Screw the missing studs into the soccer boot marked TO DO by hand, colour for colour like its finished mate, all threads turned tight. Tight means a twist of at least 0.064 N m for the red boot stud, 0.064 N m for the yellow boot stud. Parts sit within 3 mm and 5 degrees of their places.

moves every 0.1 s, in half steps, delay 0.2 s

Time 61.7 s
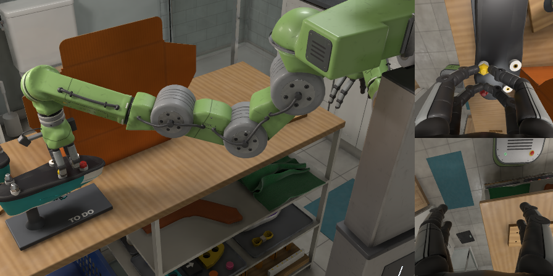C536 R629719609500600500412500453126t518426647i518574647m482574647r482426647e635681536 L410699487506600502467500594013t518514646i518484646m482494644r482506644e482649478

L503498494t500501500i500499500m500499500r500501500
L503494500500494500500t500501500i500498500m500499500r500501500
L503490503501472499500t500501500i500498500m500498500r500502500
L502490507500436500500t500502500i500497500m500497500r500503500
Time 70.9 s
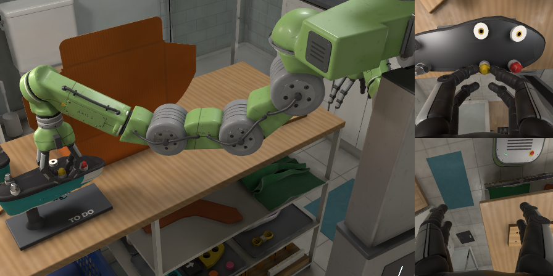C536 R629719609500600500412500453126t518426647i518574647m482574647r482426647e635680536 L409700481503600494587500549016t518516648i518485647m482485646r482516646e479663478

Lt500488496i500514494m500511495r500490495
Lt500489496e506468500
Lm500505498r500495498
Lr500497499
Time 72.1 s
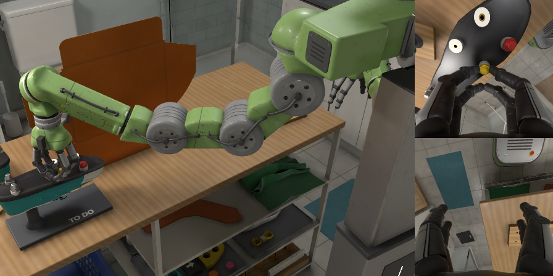C536 R629719609500600500412500453126t518426647i518574647m482574647r482426647e635680536 L405700481497600494588499453013t519515647i518486646m482494643r482507643e479661478

L495498514501624501500
L499498516500624500500
L502498516500624500500
L505498515501622501500
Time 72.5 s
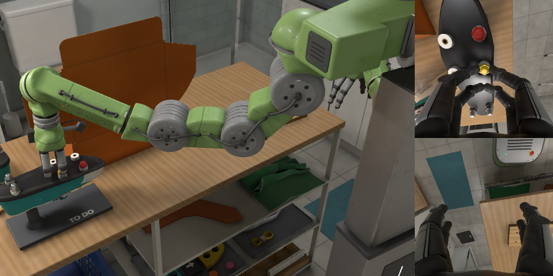C536 R629719608500600500412500453126t518426647i518574647m482574647r482426647e635680536 L402700484494600499519500402013t519515647i518486646m482494643r482507643e480659478

L509498514501624501500
L512498514501624501500
L514498511500624500500
L517498508500624500500
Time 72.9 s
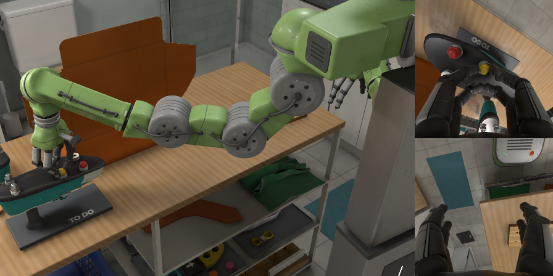C536 R629719609500600500412500453126t518426647i518574647m482574647r482426647e635680536 L403700488495600505436500423013t519514647i518485647m482494643r482507643e481655478

L518498504500624500500
L520498499501626501500
L520498497501626501500e503488500
L518498492500624500500e500498500
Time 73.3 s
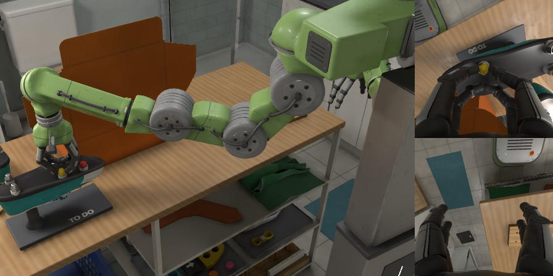C536 R629719609500600500412500453126t518426647i518574647m482574647r482426647e635680536 L407700489500600507400500501013t519514647i518485647m482494643r482507643e482650478

L517498488500624500500e499500501
L514498485500624500500e499496501
L511498483500624500500e499498501
L508498483500624500500e499498501
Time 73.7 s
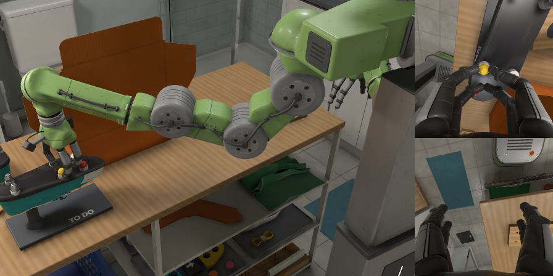C536 R629719609500600500412500453126t518426647i518574647m482574647r482426647e635680536 L410700488505600504438500578013t518514647i518485647m482494643r482507643e483649478

L504498484500598500500t500496498i500507497m500501499r500499499e499496501
L503496491500550500500t500499500i500501500m500501500r500499500
L503492497500510500500t500501500i500499500m500499500r500501500
L501490501500486500500t500501500i500498500m500498500r500502500
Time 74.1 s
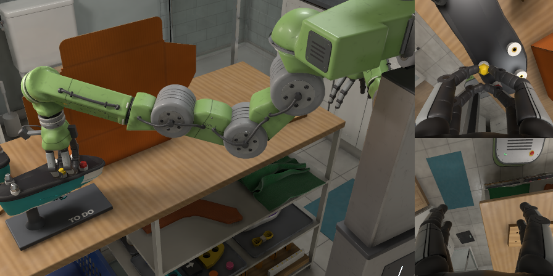C536 R629718609500600500412500453126t518426647i518574647m482574647r482426647e635680536 L411700485507600499509500600014t518515647i518485646m482494643r482507643e483649478

L502488507500456500500t500502500i500498500m500497500r500503500
L502488510500418500500t500502499i500497499m500497500r500503500
L500492514500390500500t500503500i500497500m500495501r500504501
L496496513500380500500m500492502r500506502
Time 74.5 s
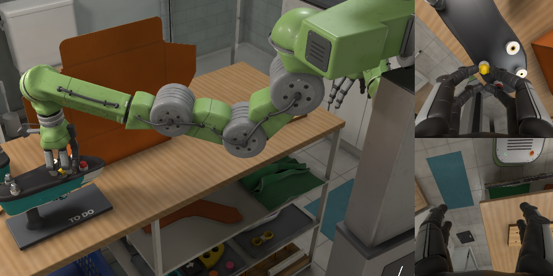C536 R629719609500600500412500453126t518426647i518574647m482574647r482426647e635680536 L411698486507600501490500599018t518517647i518483647m482492643r482510643e482650478

L493498513500380500500t500502500m500492502r500507502e493524502
Re499500501 L490498510500380500500m500493502r500506502e493522502
L487498507500382500500r500505502
L486498503500382500500m500497501
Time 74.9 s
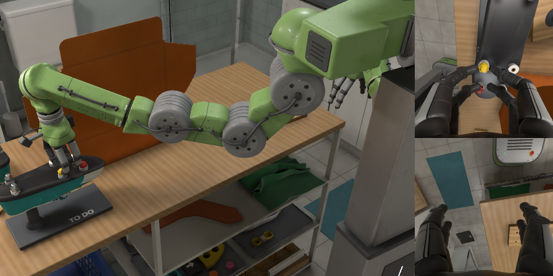C536 R629719608500600500412500453126t518426647i518574647m482574647r482426647e635680536 L409698488504600506419500558023t518520647i518480647m482484645r482516645e481655478

L487496499499382501500
L487498496500382500500
L487498493500380500500
L488498489500380500500
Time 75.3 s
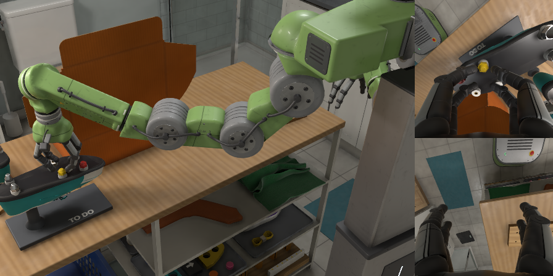C536 R629719609500600500412500453126t518426647i518574647m482574647r482426647e635680536 L405698489499600507403500477024t518520647i518480647m482481646r482519646e479661478

L493498487499382501500
L495496485499382501500
L500498483500380500500
L502498483500382500500
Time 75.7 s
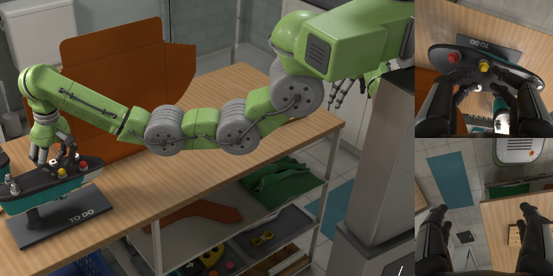C536 R629719609500600500412500453126t518426647i518574647m482574647r482426647e635680536 L402698487494600503453500412024t518520647i518480647m482481646r482519646e478665478

L505498483500382500500e500498500
L507496484499382501500
L512498484500380500500
L515498487500382500500
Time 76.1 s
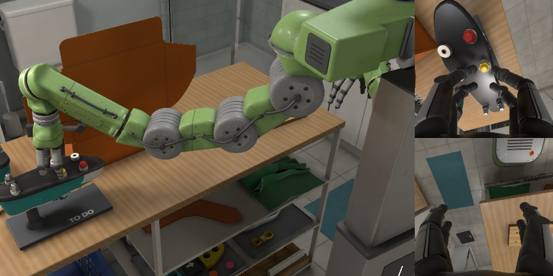C536 R629718609500600500412500453126t518426647i518574647m482574647r482426647e635680536 L402698483494600498536500407024t518520647i518480647m482481646r482519646e477665478

L517496488500382500500
L518498492500380500500
L520500497500380500500
L520504499500382500500
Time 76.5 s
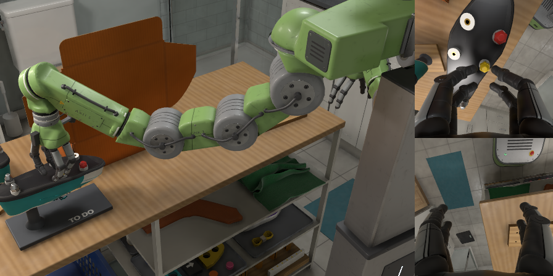C536 R629719609500600500412500453126t518426647i518574647m482574647r482426647e635680536 L405698481498600494594500465024t518520647i518480647m482481646r482520646e478664478

L517508500500408500500t500495500i500505500m500504500r500495500
L511508500500452500500
L506504500500486500500t500495500i500505500
L503502500t500501500i500504500m500504500r500496500
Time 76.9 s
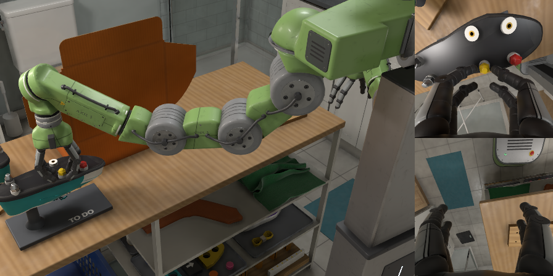C536 R629719609500600500412500453126t518426647i518574647m482574647r482426647e635680536 L408699481503600494593500536020t518518647i518482647m482482646r482518647e479663478

Lt500497499i500505498m500503499r500496499
Lt500493497i500509496m500508497r500492496
Lt500490496i500512494m500511495r500489495
L501498499500526500500t500490496i500512495
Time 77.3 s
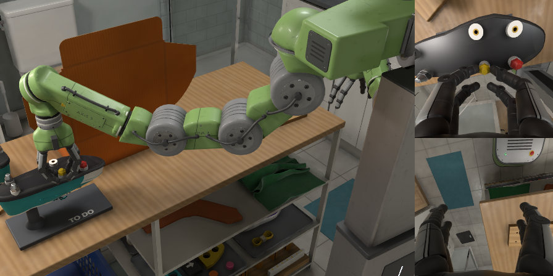C536 R629719609500600500412500453126t518426647i518574647m482574647r482426647e635680536 L408700481503600494592500538015t518517647i518485647m482486646r482513646e479663478

L494496497500572500500t500489496i500513495r500493497
L487496499499608501500r500495498
L486498500499620501500
L487498505501622501500
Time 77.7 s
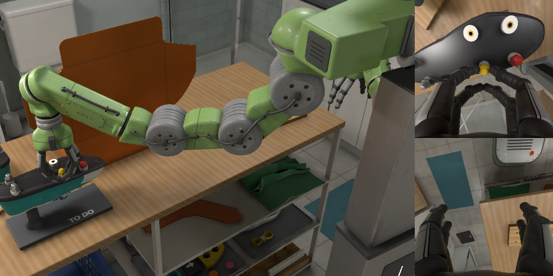C536 R629719609500600500412500453126t518426647i518574647m482574647r482426647e635680536 L407700481501600493600499507013t518515646i518486646m482493643r482506643e479663478

L487498507500620500500
L490498510500620500500
L493498513500620500500
L495498514501622501500
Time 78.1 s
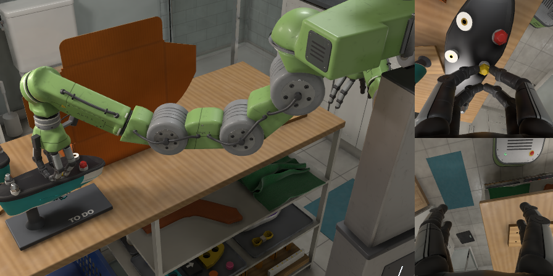C536 R629719609500600500412500453126t518426647i518574647m482574647r482426647e635680536 L403700482495600495569500428013t519515646i518486646m482493643r482505643e480661478

L499498516500622500500
L503498517500620500500
L506498517500620500500
L509496514501620501500
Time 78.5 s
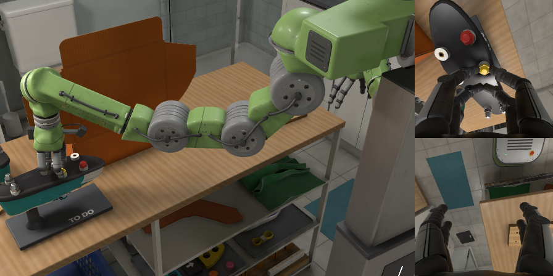C536 R629719609500600500412500453126t518426647i518574647m482574647r482426647e635680536 L402700486493600500490500401013t519515646i518486646m482493643r482505643e480659478

L513498512500622500500
L516498509500622500500
L517496505500620500500
L518496504500622500500
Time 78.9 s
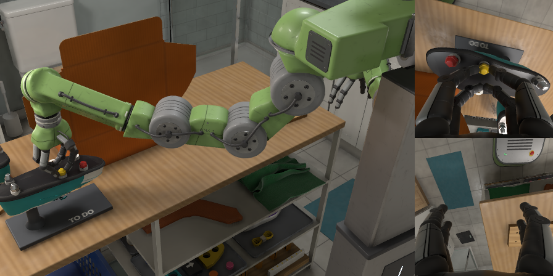C536 R629719608500600500412500453126t518426647i518574647m482574647r482426647e635680536 L404700489496600505417500444013t519514646i518485646m482493643r482505643e481655478

L520498499500622500500
L518498495500622500500e501480499
L518498492500622500500e500492500
L515498490500622500500e497498500
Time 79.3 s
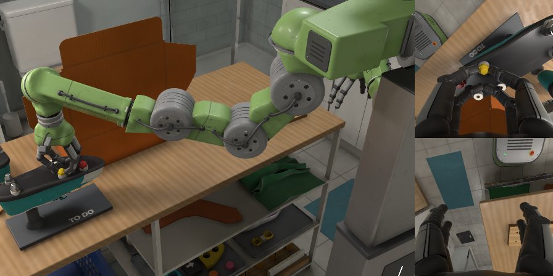C536 R629719609500600500412500453126t518426647i518574647m482574647r482426647e635680536 L408700489502600506404500527013t519514646i518485646m482493643r482505643e482650478

L514498485500622500500e497498500
L509496484500622500500e497496500
L507498481500622500500e497494500
Re500502500 L504496484500596500500t500496498i500508497m500502499r500498499e499490501
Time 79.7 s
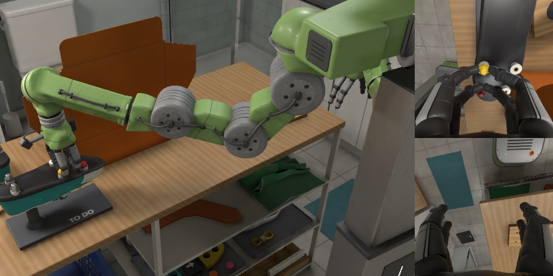C536 R629719608500600500412500453126t518426647i518574647m482574647r482426647e635680536 L410700487506600503458500591013t518514646i518485646m482493643r482505643e483650478

L503494491500548500500t501500500i500501500m500501500r500499500
L501492499500508500500t500501500i500499500m500499500r500501500
L503488503500484500500t500501500i500498500m500498500r500502500
L503486506500456500500t500502500i500498500m500497500r500503500
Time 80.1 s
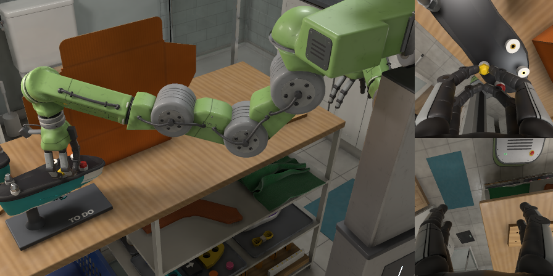C536 R629719609500600500412500453126t518426647i518574647m482574647r482426647e635680536 L411700485507600499511500599015t519516646i518484647m482492643r482506643e483648478

L502488510500418500500t500503500i500497500m500497500r500503500
L498492514500390500500m500495501r500507501
L495496514500380500500t500502500m500493502r500509502
L493498513500380500500m500493503r500509503
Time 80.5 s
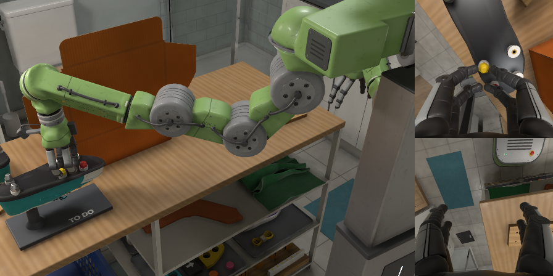C536 R629719609500600500412500453126t518426647i518574647m482574647r482426647e635680536 L411698486507600502470500595021t519518646i518481647m482489643r482509643e482651478

L490500510500380500500t500501500m500494502e496526502
L489498506500380500500r500504502e496522499
L486498503500380500500m500498501
L487496499500380500500
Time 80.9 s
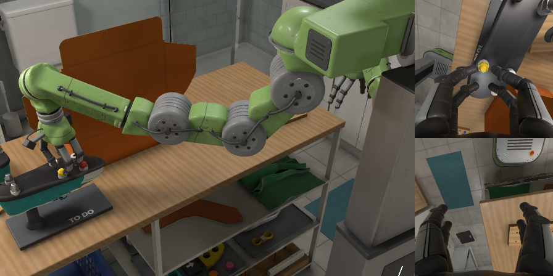C536 R629719609500600500412500453126t518426647i518574647m482574647r482426647e635680536 L408698489503600506408500539024t519520646i518480647m482482646r482518646e480656478

L487496496499380501500m500499501
L488500492499378501500
L488498489500380500500
L491496486500380500500
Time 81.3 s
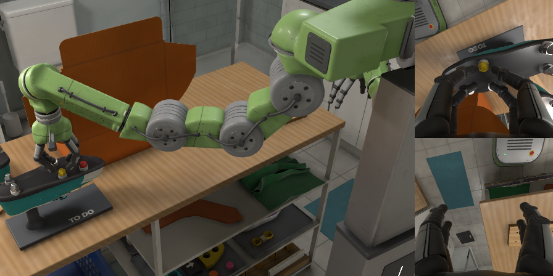C536 R629719608500600500412500453126t518426647i518574647m482574647r482426647e635680536 L405698489497600506411500455024t519520646i518480647m482480647r482519647e479662478

L495496485500380500500
L500498483500380500500
L501498482499380501500
L505498483499380501500
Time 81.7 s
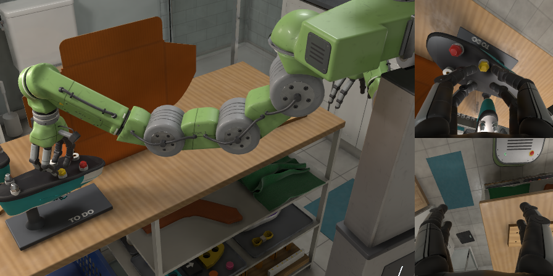C536 R629719609500600500412500453126t518426647i518574647m482574647r482426647e635680536 L402698486494600502476500403024t519520646i518480647m482480647r482519647e477665478

L509498484500380500500
L514498485500380500500
L515498487500380500500
L517496491499380501500
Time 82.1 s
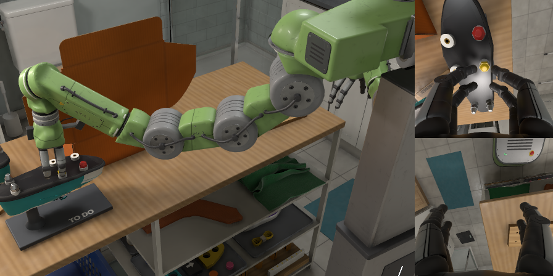C536 R629719609500600500412500453126t518426647i518574647m482574647r482426647e635680536 L403698483495600496558500418024t519520646i518480647m482480647r482519647e477666478

L518498492500380500500
L520500497500380500500
L520504499500380500500
L517508502500406500500t500495500i500506500m500506500r500495500
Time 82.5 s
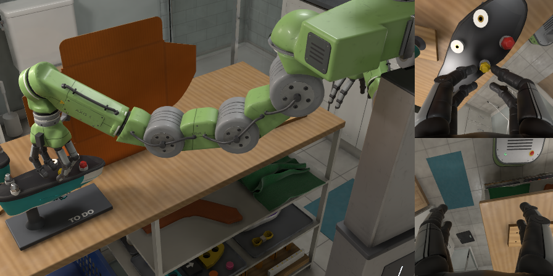C536 R629719609500600500412500453126t518426647i518574647m482574647r482426647e635680536 L406698481500600493600500491024t519520646i518480647m482480647r482519647e478663478

L510508501500452500500
L506506500m500506500r500495500
Lt500499500i500502499m500503499r500498499
Lt500496498i500507497m500506497r500494497
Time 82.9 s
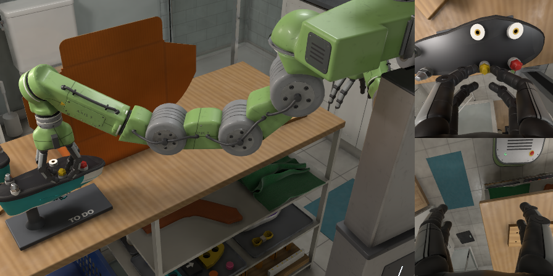C536 R629719609500600500412500453126t518426647i518574647m482574647r482426647e635680536 L408700481503600494590500543016t519517647i518484647m482485647r482516647e479663478

Lt500492497i500512495m500511495r500489496
Lt500491496i500513494m500511495r500489495
Re499502501 L500498497500524500500t500490497i500514495m500509497r500491497e503492500
L493498496500570500500m500506498
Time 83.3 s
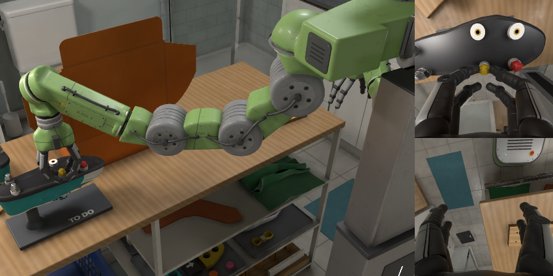C536 R629719609500600500412500453126t518426647i518574647m482574647r482426647e635680536 L408700481503600494590500543014t519516646i518486646m482493644r482508644e479663478

L489498497500604503500
L487498499500614503500t500490496
L487498502500616500500
L487498505500616500500
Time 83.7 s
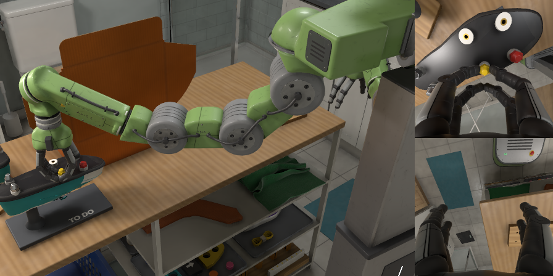C536 R629719609500600500412500453126t518426647i518574647m482574647r482426647e635681536 L406700481499600493600500492013t519515647i518486646m482494643r482507644e480662478

L489498509500618500500
L492498512500616500500
L493498513500616500500
L498498514501618501500
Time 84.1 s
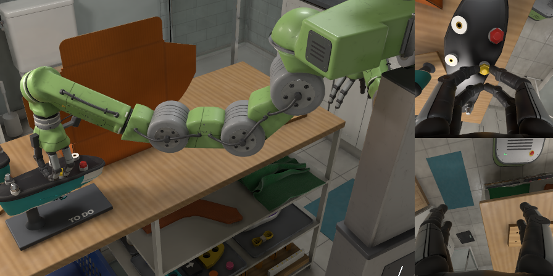C536 R629719609500600500412500453126t518426647i518574647m482574647r482426647e635681536 L403700483495600496561500420013t519515646i518486646m482494643r482507644e480660478

L500498514501616501500
L503498514500616500500
L506498514500616500500
L509498514501618501500
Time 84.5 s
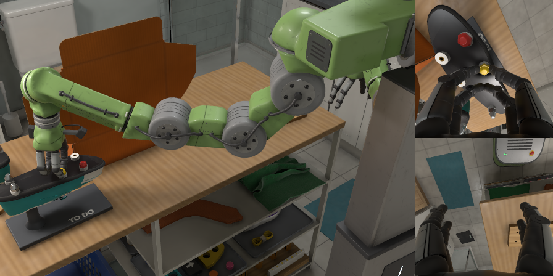C536 R629719609500600500412500453126t518426647i518574647m482574647r482426647e635681536 L402700486493600501482500402013t519515646i518486646m482494643r482507644e481657478

L512498511501618501500
L514498508500618500500
L516498507500616500500
L518498504500616500500
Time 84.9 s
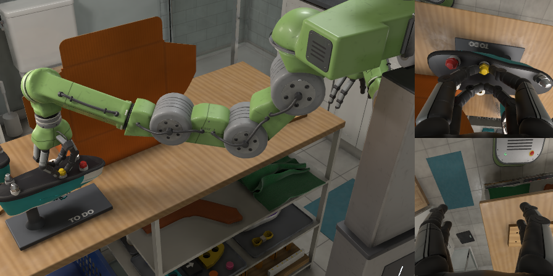C536 R629719608500600500412500453126t518426647i518574647m482574647r482426647e635681536 L404700489496600506414500448013t519514646i518485647m482494643r482507644e482653478

L518498501501618501500e503494500
L517498497500618500500e500502500
L517498494500610500500e499498501
L514498494500596500500e500496500
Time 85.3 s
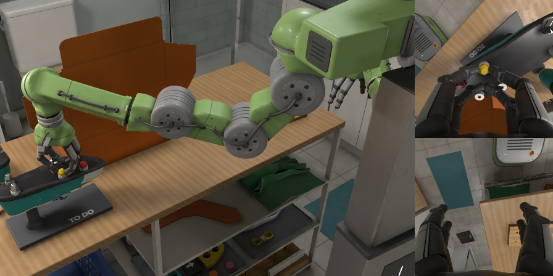C536 R629719609500600500412500453126t518426647i518574647m482574647r482426647e635681536 L408700489502600507404500529013t519514646i518485647m482494643r482507644e482651478

L510498493500578500500e500498500
L508498494500560500500e499502501
L507498496500540500500e499504501
Lt498492497i501516494
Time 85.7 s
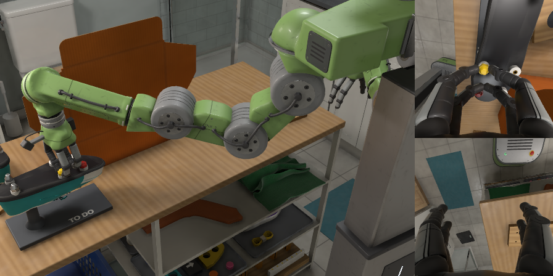C536 R629718609500600500412500453126t518426647i518574647m482574647r482426647e635681536 L410700488505600504440500580014t520514646i518484647m482494643r482507644e483650478

L504498501501506499500i501517493
Li501516493
Li501516493
L509498503500498500500i501515494
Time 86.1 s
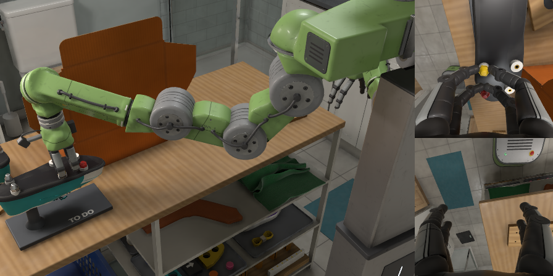C536 R629718608500600500412500453126t518426647i518574647m482574647r482426647e635681536 L410700487506600503452500588013t519514646i518485647m482494643r482507644e482650477

Li501515494
Li501515494
L507496504t500496499i501508498m500503499r500497499
Lt500501500i500501500m500501500r500499500
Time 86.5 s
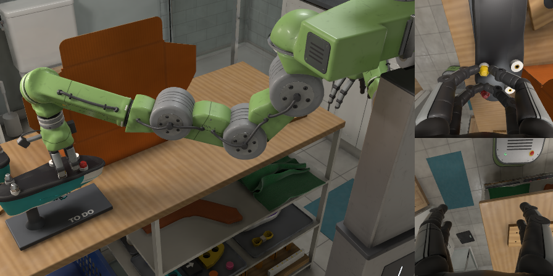C536 R629718608500600500412500453126t518426647i518574647m482574647r482426647e635681536 L410700487506600503451500587013t519514646i518485647m482494643r482507644e482651477

L507494504i500499500m500499500r500501500
L506490503t500502500i500499500m500498500r500502500
L506484503500498503500t500502500i500499499m500498500r500502500
L507478501500498508500t500502500i500499499m500497500r500503500
L513466504500502511500t500502500i500498499m500496500r500504500
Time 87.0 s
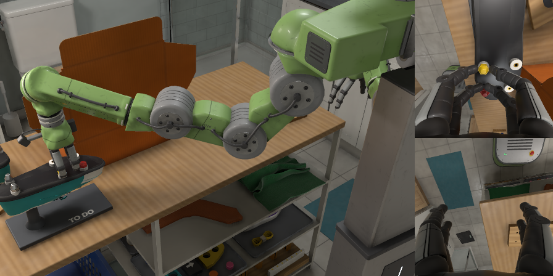C536 R629719609500600500412500453126t518426647i518574647m482574647r482426647e635681536 L410699487505600503451500587019t519516646i518481648m482492644r482509644e483650478

L521450509502506510500i500498500m500493501r500507501
L540442524502512507500t499502500m500492502r500507502
L568446545500516506500m500492502r500507502
L589458563499520504500
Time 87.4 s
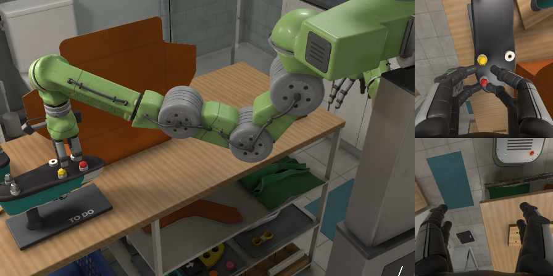C536 R629718608500600500412500453126t518426647i518574647m482574647r482426647e635681536 L414690490498600504455495589022t519519646i518480647m482486645r482515645e489649478

L600472572499522504500m500496501r500503501e578508525
L601494577500524503500
L598524577500526500500
L591550570500526497500r500501500
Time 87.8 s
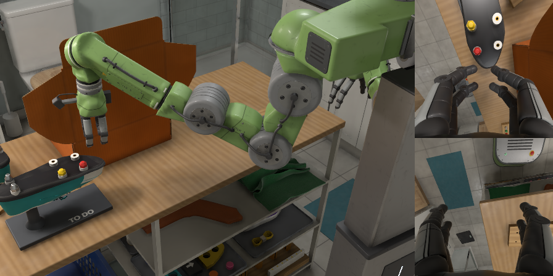C536 R629719609500600500412500453126t518426647i518574647m482574647r482426647e635681536 L433684504493600505470494595024t518520646i518480647m482481646r482519646e506652483

L584572563500524497500
L579586556498524496500
L575594552498526496500
L572594549498526496500
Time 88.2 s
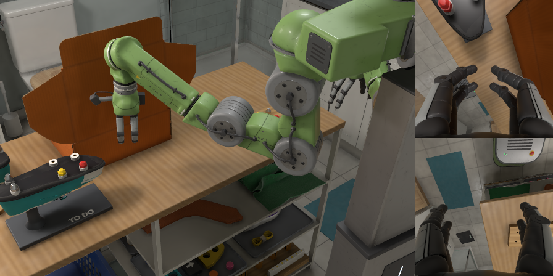C536 R629719609500600500412500453126t518426647i518574647m482574647r482426647e635681536 L450697517494600505487494599024t518520646i518480647m482480646r482520646e519665485

L573592548498524496500
L576588550498524496500
L578582554498526496500
L582570561497526494500
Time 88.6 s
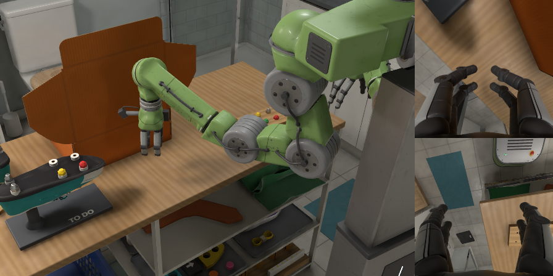C536 R629719609500600500412500453126t518426647i518574647m482574647r482426647e635681536 L466717528498600504505496600024t518520646i518480647m482480646r482520646e528677485

L588554567497524494500
L595534571498524496500
L601518574498526496500
L600506575500526497500
